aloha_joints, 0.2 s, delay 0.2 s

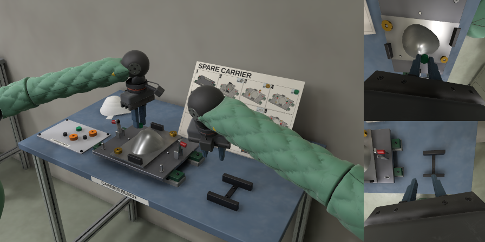R joints 105 39 -86 115 -94 86 62, 732 -63 175, 38 10 -92, 25 -97 0, 37. L joints 97 48 -80 98 -83 104 -44, 795 264 144, 0 0 -100, -100 9 0, 19. Torso joints 477. Base. Camera 12 -466 726, 72 51 -48, 57 -82 -1
[1.699, 0.834, -1.400, 1.715, -1.452, 1.821, -0.760, 0.18, 1.839, 0.688, -1.497, 2.004, -1.647, 1.506, 1.082, 0.33, 0.477, 0.000, 0.000, 0.000]

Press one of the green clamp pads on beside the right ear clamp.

[1.696, 0.696, -1.432, 1.662, -1.466, 1.774, -0.539, 0.12, 1.845, 0.687, -1.493, 2.002, -1.640, 1.511, 1.081, 0.33, 0.472, 0.000, 0.000, 0.000]
